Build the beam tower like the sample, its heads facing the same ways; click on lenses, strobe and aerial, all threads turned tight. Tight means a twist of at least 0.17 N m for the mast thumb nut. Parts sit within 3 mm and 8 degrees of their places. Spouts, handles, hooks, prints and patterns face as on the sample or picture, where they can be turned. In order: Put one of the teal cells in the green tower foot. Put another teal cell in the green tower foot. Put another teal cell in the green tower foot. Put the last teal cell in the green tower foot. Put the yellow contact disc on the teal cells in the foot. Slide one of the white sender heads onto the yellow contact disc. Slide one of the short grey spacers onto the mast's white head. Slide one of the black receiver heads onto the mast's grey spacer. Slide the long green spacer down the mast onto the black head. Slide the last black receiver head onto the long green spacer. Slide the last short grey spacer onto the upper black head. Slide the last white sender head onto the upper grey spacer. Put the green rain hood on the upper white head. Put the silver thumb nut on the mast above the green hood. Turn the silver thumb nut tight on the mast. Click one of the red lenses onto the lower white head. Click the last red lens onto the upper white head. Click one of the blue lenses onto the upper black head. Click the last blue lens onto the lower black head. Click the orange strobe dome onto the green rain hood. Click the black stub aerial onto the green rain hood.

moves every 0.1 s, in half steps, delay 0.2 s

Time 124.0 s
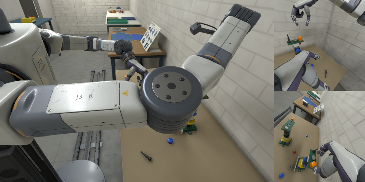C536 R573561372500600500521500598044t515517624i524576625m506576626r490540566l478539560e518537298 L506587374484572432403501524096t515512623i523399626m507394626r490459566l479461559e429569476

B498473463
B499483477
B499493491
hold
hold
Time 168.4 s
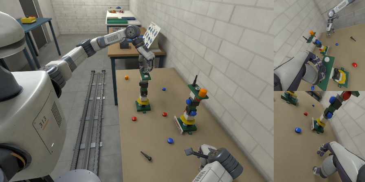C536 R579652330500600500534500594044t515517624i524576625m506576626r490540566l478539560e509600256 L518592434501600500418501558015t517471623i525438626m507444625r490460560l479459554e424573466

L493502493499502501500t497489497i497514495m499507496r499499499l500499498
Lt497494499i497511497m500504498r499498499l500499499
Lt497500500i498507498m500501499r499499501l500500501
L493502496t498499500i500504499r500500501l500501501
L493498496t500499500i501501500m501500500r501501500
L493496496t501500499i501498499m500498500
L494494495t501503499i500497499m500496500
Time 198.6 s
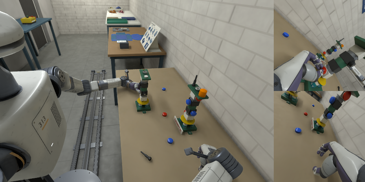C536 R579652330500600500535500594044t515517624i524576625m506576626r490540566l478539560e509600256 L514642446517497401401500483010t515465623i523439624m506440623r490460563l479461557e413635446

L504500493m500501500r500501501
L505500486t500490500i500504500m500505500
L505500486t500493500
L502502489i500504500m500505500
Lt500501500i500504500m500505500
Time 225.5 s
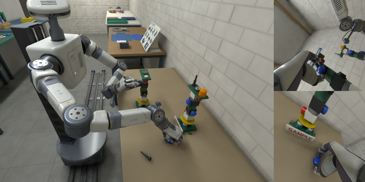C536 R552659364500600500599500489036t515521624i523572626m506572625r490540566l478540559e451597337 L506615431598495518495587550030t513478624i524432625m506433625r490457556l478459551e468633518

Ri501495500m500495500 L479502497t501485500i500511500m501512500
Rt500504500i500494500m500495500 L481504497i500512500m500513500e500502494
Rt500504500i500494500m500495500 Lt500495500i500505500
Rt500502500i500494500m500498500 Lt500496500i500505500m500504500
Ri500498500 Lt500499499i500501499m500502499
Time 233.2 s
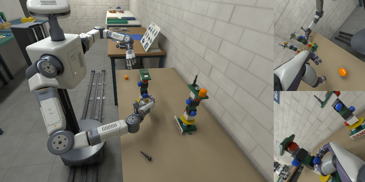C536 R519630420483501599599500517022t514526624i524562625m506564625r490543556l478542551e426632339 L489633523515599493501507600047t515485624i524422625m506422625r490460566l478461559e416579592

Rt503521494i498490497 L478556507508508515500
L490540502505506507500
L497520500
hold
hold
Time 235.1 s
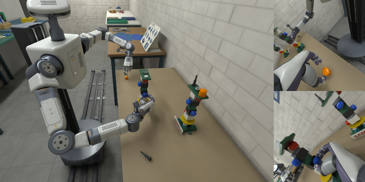C536 R518630422483501599599500517022t515526624i524563625m506564625r490543556l478542551e427632339 L482647525500600500511500599047t515485624i524422625m506422625r490460566l478461559e421582591

R499500507
R499500507
hold
hold
hold
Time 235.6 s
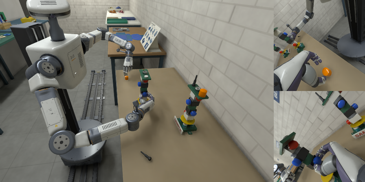C536 R518630423484501599599500516022t515526624i524563625m506564625r490543556l478542551e427633339 L482647524500600500511500599047t515485624i524422625m506422625r490460566l478461559e421582591

R499500504t502511497i499494498m500495498 L500512503
R500500503t500501500i500499500m500499500 L500524503
R499500501t500498500i500502500m500502500 L500536503
Rt500496500i500504500m500504500 L501540501t500495500i500505500m500505500
R499500499t500494500i500510500m500508500r500499502l500499501 L500534500
R501500496i499509500m500508500r500499504l500500503 L500524500t500495500i500505500m500505500
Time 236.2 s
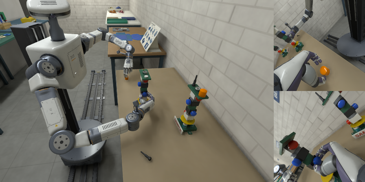C536 R518630423484501599599500516026t515524624i525564626m506565625r490543556l478542551e427633340 L482652525500600500511500599047t515485624i524422625m506422625r490460566l478461559e421582590

R502500489t500498500i499506500m500505500l500499504 L499512501t500496500i500505500m500505500
R503500481t500508500i499492500m501494500r500498508l501498507 L500504500t500496500i500505500m500505500
R500500479t500514500i500488500m501489500 Lt500496500i500505500m500505500
R500500482t500513500i500487500m500488500r500499505 Lt500496500i500505500m500505500
R499500489t500511500i500494500m500490500 Lt500496500i500505500m500505500
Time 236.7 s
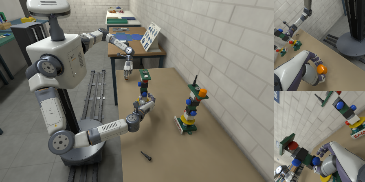C536 R519630421483501599599500517031t515523624i524569626m506569625r490540563l478540557e426632339 L482656525500600500510500599031t515478624i524431625m506431626r490460566l478461559e423583590

Rt500503500i500494500m500495500 Lt500501500i500505500m500506500
Rt500503500m500497500 Lt500495499i499502499m500502499
Rt500504499i500495499m500498499 Lt501486496i499505498m500505497r500499498l501500498
R500500503t500502500i500499500m500499500 Lt502477493i499507497m500507496r500500497
R500500506 Lt502477493i499509497m500509496l501500497
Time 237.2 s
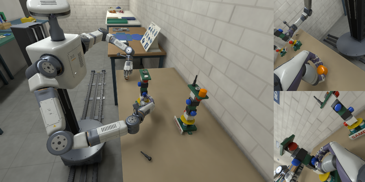C536 R518630419483501599599500517008t515535624i524557626m506558625r490540566l479539559e426632338 L482656525500600500511500599026t515477624i524435625m506435626r490460566l478461559e423583590

R496498513i500501500 Lt502479494i498511497m499510496r500500497
R494498522 Lt502480495r500500497l500500498
R490498529500498500500 Ll500500498
R486498533500496500500 Lm500510496r499500497l500500498
R485498540500494500500m500502502
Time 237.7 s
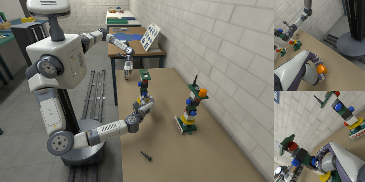C536 R519630420484501599599500516005t515536624i524557625m506556624r490540566l479539559e426632339 L482656524500600500511500599024t515474624i524434625m506435625r491460561l479461555e423583590

R484498545m500502503 Lt502480494r500499497l500499498
R484498539
R486498533t501493500i500507500m500509503
R488500522500496500500t501482499i501517499m500521503 Lr499499499l500499498
R493500510500498500500t501479499i500518499m500525503
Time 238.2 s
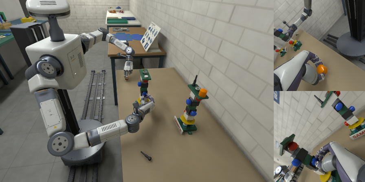C536 R519630420484501599599500516005t515536624i524557625m506556623r490540566l479539559e426632339 L482656524500600500511500599024t515474624i524434625m506435625r490459557l479460553e423583590

R497500500500500500500t501481500i500510500m500527505e500498497
R504500496t500496501m500522505e500496497 Lr500499499
R505502491500502500500t499503501i500499501m500499500e500498497
R501502499m500491499
R499500510m500490499
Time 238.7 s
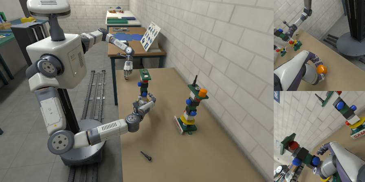C536 R518630421483502599599500517047t516516624i524574625m506583626r490540566l479539559e426632339 L482656525500600500510500599024t515474624i524434625m506435625r490458556l478459551e422583590

R501500517t500506500i500495500
R501500517t500505500i500494500m500494500
R499500513i500494500m500495500
R497500506t500501500i500494500m500495500
Rt500499500i500494500m500494500
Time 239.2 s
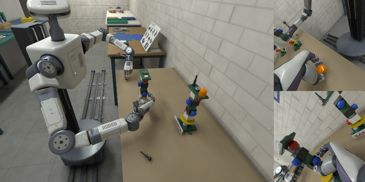C536 R518630423484501599599500516031t515524625i524568626m506571626r490540566l479539559e427633339 L482656525500600500511500599024t515474624i524434625m506435625r490458556l478459551e423584590

Ri500494500m500494500
Ri499499500m500494500
Rt500502499i499497499m500499499
R499500499t501510498i499494498m500496498r500500499l500500499
R498500496t502518496i499490497m500492496r500500497l500500497
R501500493t502522494i498487496m500489495l501500497
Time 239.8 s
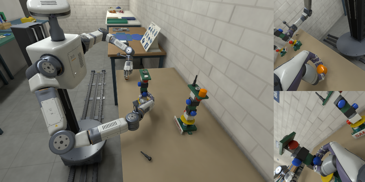C536 R518630424484501599599500516026t515524624i524564626m506565626r490540566l479539559e427633339 L482656525500600500511500599024t515474624i524434625m506435625r490458556l478459551e423584590

Rr500500497
Ri497486496m499488495r500500497l501501498
Rl501501498
Ri498487496r500500497l500500498
Rt502521494m500489496r500500497l500500498
R500502497t501511498i499493498m500495498r500500499l500500499 L500488500
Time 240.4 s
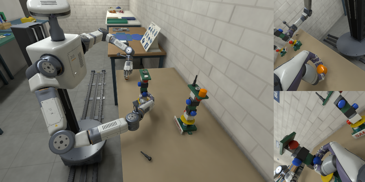C536 R518630423483501599599500517022t515526624i524563626m506564625r490540561l479540555e427633339 L482656525500600500511500599024t515474624i524434625m506435625r490458556l478459551e423584590

R500502500t501500500i499500500m500500499r500500501l500500501 L500468500
R500500503t500498500i499502500m500502500 L501444496
Rt500496500i499504500m500504500 L502422491
R502500489t500492500i500512499m500509500r500500502l501500502 L510412474
R504500469499500499500t500492500i500513499l500500502 L520414448
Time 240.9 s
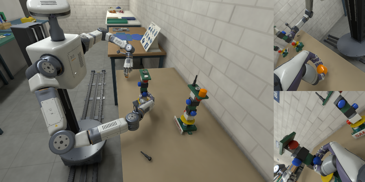C536 R518630424484501599599500516026t515524624i524564626m506565625r490540561l478540555e427633340 L482648524500600500511500599024t515474624i524434625m506435625r490458556l478459551e421582590

R507500453491498495500t500498500i500507499r500500502 L526422426501498501500
R509500449478496488500i500501500r500500502l500500502 L530426419501492501500
R507498450469494483500t500508500i500495500m501495500r500500504l501499503e510456468 L530428416500486500500e567492477
R503500452465494482500 L528430418499482499500
R502502450464492481500t500506500i500495500 L530430416499480499500
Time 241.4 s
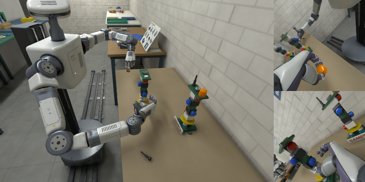C536 R519631414482512598598496518041t515519624i524575625m506574625r490540563l478540557e426630337 L488627509500600501507499600024t515474624i524434625m506435625r490458556l478459551e431582588

R502504450464492481500t500501500i500499500m500499500 L531430415499478501500t501480494m500509497r500499500
R502506453465492482500t501506499i500497500m500497499r500501499l500501499 L532432413500476500500
R502506453465494482500t500501500m500499500r500501500l500501500 L531434415500478500500
R499504453465494479500t500506498i500497499m500497499r500500499l500500499 L529434413499478499500e569466447
R499504453466494481500t500498500i500499500m500501500r500500501l500500501 L529434413499478499500e564456444
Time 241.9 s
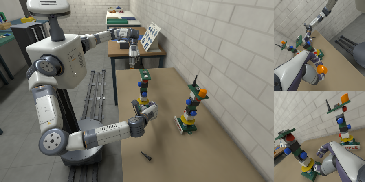C536 R520633401481545587595487527027t515527624i524570625m507568625r490540566l479539559e428620330 L495609487500600501488499599024t514474624i524434625m506435625r490457556l478459551e449578579

R499504456465492482500 L529436413500478500500
R500506455465492482500 L531436412500476500500
R499506453465494482500 L534438412500476500500
R499506453465494482500 L532440410499478499500
R498506455464494481500 L532444408499478499500
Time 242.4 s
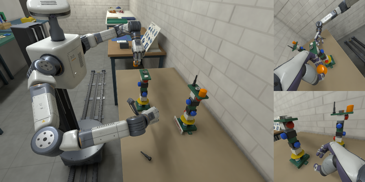C536 R520635389486572568591482538027t515526624i524568625m507568625r490540566l479539560e427612325 L503592464500600501468499595024t514474624i524434625m506435625r490457556l478459551e467568562

R499506456465492479500 L533448406499478499500e538446410
R499508456466492481500 L535458405500478500500e532448405
R499510456465494482500 L536472400501478499500e527456401
R498510458465494482500 L534494402500478497500e524472401
R498508455465494482500 L532516408499480499500e519486413
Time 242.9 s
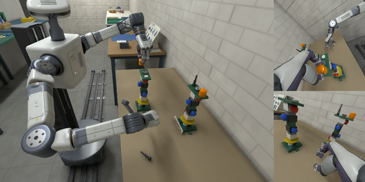C536 R520638376497591541585481549027t515526624i524568625m507568625r490540566l479539560e424607322 L512579440499600500450499587024t514474624i524434625m506435625r490457556l478459551e478555540

R496510456465492482500 L525532434499484499500
R498510458464494481500 L514542467
R498510458465494479500 L505536491499496499500
R498510458465494482500e479480487 L500518500
R496512456465492482500
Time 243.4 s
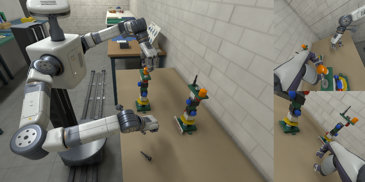C536 R520641363512599510579484560027t515526624i524568625m507568625r490540566l479539560e419602319 L518585423500600501439500579024t514474624i524434625m506435625r490457556l478459551e482552521

R496512456465492482500
R498514455466494481500 L500500500
R499514456466494481500
R496516456465494482500
R496518459465494482500
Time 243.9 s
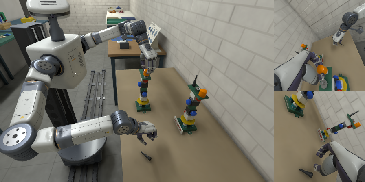C536 R520644350528594481573492568027t515526624i524568625m507568625r490540566l479539560e414599316 L518586423500600500439500579024t514474624i524434625m506435625r490457556l478459551e483553521

R498522466471494485500
R499532480480496490500 Lt503480494m500510496
R500530492490498493500
hold
R500504500
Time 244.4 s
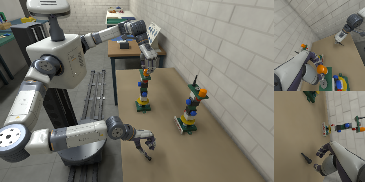C536 R520650341541582461569500573027t515526624i524568625m507568625r490540566l479539560e409598314 L518586423500600500439500579024t514474624i524434625m506435625r490457556l478459551e483553521

hold
hold
R500500500 L501504501
L503508503499500501500
L503512503
L501512501
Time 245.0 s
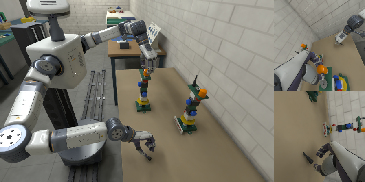C536 R520651341542582461569500573027t515526624i524568625m507568625r490540566l479539560e408599314 L518587423500600500439500579024t515474624i524434625m506435625r490457556l478459551e483553521

L500512500
L499512499
L500512500
L500512500
hold
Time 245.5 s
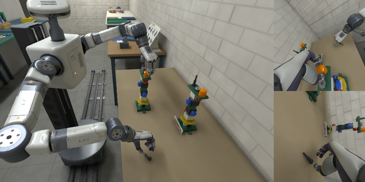C536 R520651341542582461569500573027t515526624i524568625m507568625r490540566l479539560e408599314 L518590423500600499439500579024t515474624i524434625m506435625r490457556l478459551e483555522

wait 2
Rt500499501i500502501m500499500
Rt500491502i499511502m499492496
Rt499478502i497524502m498479478
Rt500471500i494530499m499479463
Rt500472497i493523497m499487460
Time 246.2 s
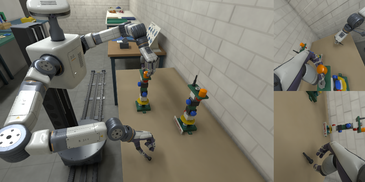C536 R520651341542582461569500573030t515524625i524571626m506566624r490540566l479539560e408599314 L518590423500600499439501579024t515474624i524434625m506435625r490457556l478459551e483556522

Rt501481496i495515496m501495472
Ri496507498m501498489
Rt500496499m501499494
hold
Ri500501500
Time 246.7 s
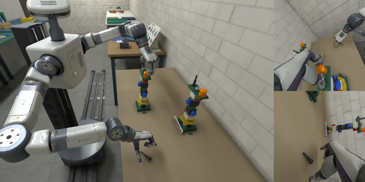C536 R520651341542582461569500573070t515489623i516605624m506544577r490540566l479539560e408599314 L518590423500600499439501579024t515474624i524434625m506435625r490457556l478459551e483556522

Rt500508502i500496501 Lt502484496i499509498m499508498
R501502499t500517501i500488501 Lt501494499i500503499m500503499
R500504497499498501500t500516501i500486501 Lt500501500i500499500m500499500
R499506499t500511500i500488500 L500504500t500503500i500497500m501497500
R500504500t500512500i500489500 Lt500505500i500495500m500495500
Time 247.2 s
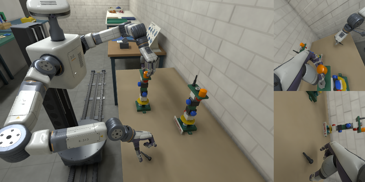C536 R520651341542582461569500573055t515499625i515595626m506544574r490540566l479539560e408599314 L518590423500600499439501579025t515474624i524434625m506435625r490457556l478459551e483556522

R500504500t500514500i500488500 L500500500t500506500i499493500m500492500r500502504l501502502
R500504500t500513500i500488500 L501496499t500504500r500501504l500502505
R500504500t500510500i500488500 L500486500t500501500i500497500m500497500r500503504l500501504
R500504500t500508500i500489500 L500478500t500494500i500505500m500505500r500501507l500501507
R500506500t500500499i500497500r500500499l500500499 L499474501t501487500i500512500m500512500
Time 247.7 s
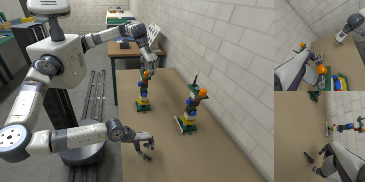C536 R520652341542582461568501573028t515518625i515577625m506544574r490540566l479539560e408599314 L518590423500600499439500579039t515481624i523426625m506426625r490459560l478461554e483556522

R500506500t501508498i501490498m500500498r500500498l500500498 L497476500i500512500m500512500
R500504500t500499500i500498500m499500500r499500500l500499500 L497484500t500489500i500512500m500512500
R500504500t501508499i501491498m500500499r500500499l500500499 Lt500497500i500506500m500505500
R500504500t499500501i499502501m500500501r500500501l500500501 Lt500497500i500504500m500504500
R500504500t500504499i500496499 L500502500t500501500
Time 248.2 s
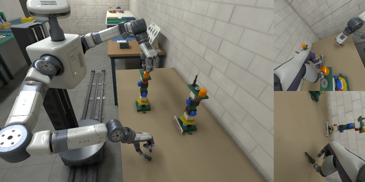C536 R520653341542582461568501573016t515524624i516566625m506544573r490540565l478539559e408599315 L518585423500600499439500579011t515467624i524440626m506441626r490460566l478461560e483554521

R500504500t499499501i499504501m500500501 L500504500t500495499i500503499m500504499r500500499l501499499
R500504500 L500506500t500497500i500501500m500501500r500500501l501500500
R500504500 L501512501501500501500t500494499i499503499m500503499r500500499l500500499
R501504501 L501520501t501488496i499506498m500505497r500500497l500500498e501500499
R501506501 L501526501503500503500t500501500i500499500m500498501r499500500l500499500
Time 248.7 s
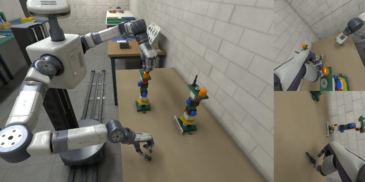C536 R520654341542582461568501573014t515526624i515567625m506544574r490540566l478539560e409600315 L518585423500600499439500579004t515463624i524444625m506445625r490460566l479461560e483554521

R501508501 L503534503t500501501r500500501l500500501
R503516500 L506540503t499503501
R504526498t500506500i500495500 L504544504504500504500t500502501m500495502
R504530498500500500500 L504540504m500494503
R504526498t500506500i500495500 L504536504t500507501i500495500m500488503
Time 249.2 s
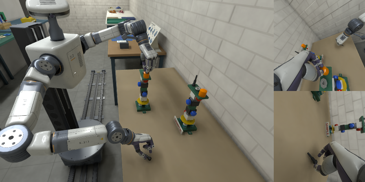C536 R519656341542582461568500573015t515526625i515568625m506544574r490540566l478539560e409600315 L518586423500600499439501579003t515463624i524443625m506447623r490460566l478461560e483554521

Rt500505500i500495500 L503526503503500503500t500521500i500482500m500473502
R503506500t500505500i501495500 L501514501t500524500i501478500m500472503
Rt500505500i501495500 L503502500500500500500t501522499i500481500m501469504
Rt500505500i501494500 L501492496t500504500i500496500m501483503
Rt501504499i501496499 Lt500496500i500503500m500503500
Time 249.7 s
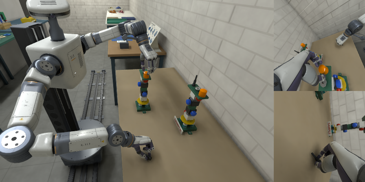C536 R520660341542582461568500573002t515535625i516560626m506544574r490540566l478539560e409602315 L518587423499600500439499579042t515482624i524425625m506425625r490460566l478461560e483554522

Rt501512495i502488495m500500498r500500498l501500498 L499498499i500505501m500510500
Rt502519492i503481491m500500497r500500497 L503514500t500496500i500503500
Rt502521491i503479491m500500497l501500497 L504524498t500495500i500504500
Rm500500497r500500497 L503524500i500506500m500505500
Rm500500497r500500497l501500497 L501516499m500505500
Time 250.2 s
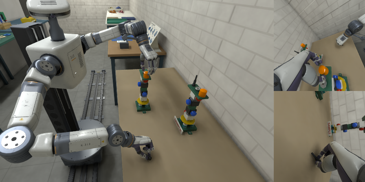C536 R520660341542582461568500573000t515537624i516558625m506544572r490540564l479539558e409602315 L518588423499600499439500579040t515481624i524426625m506425626r490460566l478461560e483554522

Rm500500497r500500497 L500510500t500496500i500505500m500505500
Rt502517494i503482493m500500497r500500497l500500498 Lt500496500i500505500m500506500
Rt503518493i504481492m500500497r500500497l500500498 L500500500t500496500i500505500m500506500
Rt503520492i504480491m500500497l500500498 Lt500501500i500503500m500506500
Rm500500497r500501498l500501498 Lt500499500m500501500
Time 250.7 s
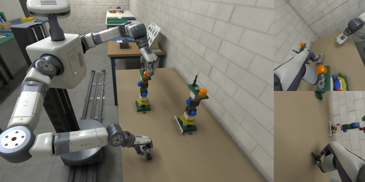C536 R520660341542582461568500573000t515537624i516558625m507544568r490540560l479539554e409602315 L518591423499600499439500579028t515476624i524433626m506432626r490460566l478461560e483556522

Rm500500497 Lt501491498i499505499m500504498r500500499l501500499
L500496500t501482495i498508497m500507496r500500497l501500497
Rm500501498r499501499l500501499 L500494500t502477493i498511496m499510495
Lr500500497
L501492499i499512497r500500497l501499497
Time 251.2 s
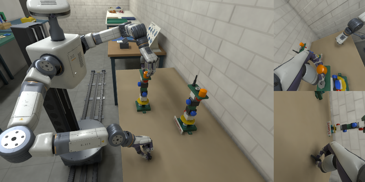C536 R520659341542581461568500573000t514537624i519558625m507544563r491541558l479540552e409602315 L518591423499600500439500579025t515474624i524434626m506434625r490460564l479461558e483556522

Rt505520492r500501499l500501499
Li498512497r500500497
Lm500509497r500500497l500500498
R500496500t506520492r500501499 L500496500t501488497i499506498m500505498r500500499l500500499
R500476500502500504500 L500500500t500499500i500501500m500501500r500500501l500500501
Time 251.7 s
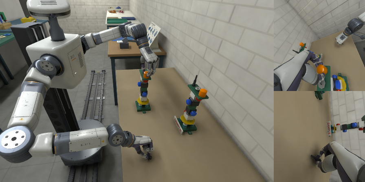C536 R520659341542581461568500573000t514537624i519558625m507545562r490542556l478542551e409602315 L518590423499600499439500579024t515474624i524435626m506435625r490460560l479460554e483556522

R513452506506500508500t506518493i500482493 L500502500t500502500i501498500m500498500
R537436522514500515500t505511496i498488496 Lt500503500i500496500m500495500
R560436538520498523500t505509497i498491497 L506500505t500507500i500490500m500491500r500500502l500500501
R573438547521498527500t503508498 L521496516m500492500l500500502
R571440556521498527500t501510497 L533490532t500508500i499490500m500491500r500500502l500501503e495496517
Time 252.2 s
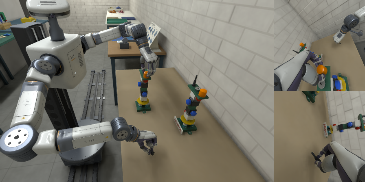C536 R524650344535587466568501573000t517537624i516559625m507545562r490543555l478542551e413600316 L518590423500600499439500579030t515477624i525432626m506432625r491460561l479460555e483556522

R562436566523498526500t500512496i502488496 L537484552t500509500i499489500m500489500r500500502
R548434573523498526500t499511496i502489496 L529478572r500500502l500500502
R535434577521498527500t498509497i501491497 L516476590t500505500r500500502l500500502
R527434581521498527500 L507472600i500499499m501498500r499500502
R520436582521500527500e568466553 L500472602e470498578
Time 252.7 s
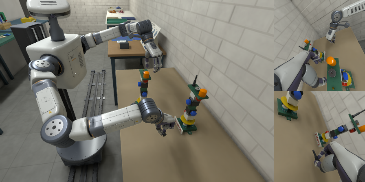C536 R539634361513598486566502575000t519537624i516558625m507545562r490543555l478542551e439600328 L525586435499600499439500579058t515489625i524416626m506417625r491460564l479461558e482556528

R513438581521500527500e562464553 L498472601r500500501e466498574
R509438583523498529500e558466558 L495472601r500500501e464504573
R506440583524498527500e554468559 L495474601e462506566
R506440586524498527500 L497472602e461506564
R502442585521498527500 L497474599e462506557
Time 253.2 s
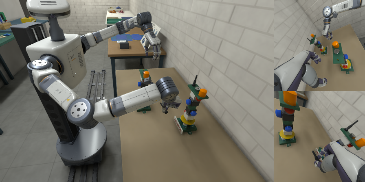C536 R542618383488599506564503577000t518537624i516559625m507545562r490543555l478542551e457592342 L525579461500600499439500579060t515491625i524416625m507416625r490460566l478461560e474557548

R499440585521498527500 L495476589e464504549
R496442585523498529500 L497480575
R493442585524498527500 L497484557
R490444585523498526500t498508498 L499490537
R486446584521500527500
